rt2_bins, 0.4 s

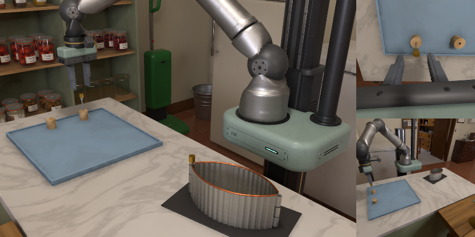R 435 -423 132, 0 1 -100, 99 11 0, 40. Camera 908 623 484, -59 -70 -39, -77 64 1

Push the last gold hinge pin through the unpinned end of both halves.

0 129 128 106 128 128 128 184
